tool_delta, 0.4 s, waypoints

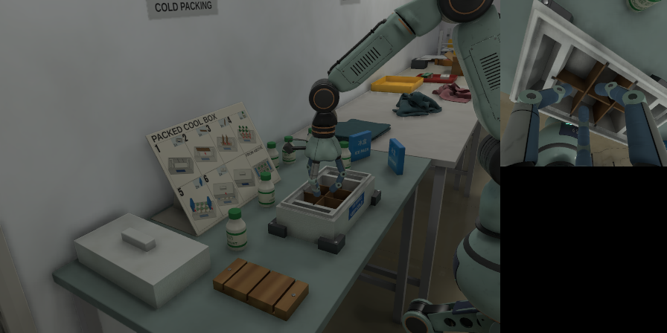R 168 462 953, -1 100 1, 56 0 83, 40, tips 0 -29 146, 24 14 147, -24 14 146. Base. Camera 566, -2 38 93, 100 6 0

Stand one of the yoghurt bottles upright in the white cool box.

R637509458491529458499t500501501i500500500m499500500
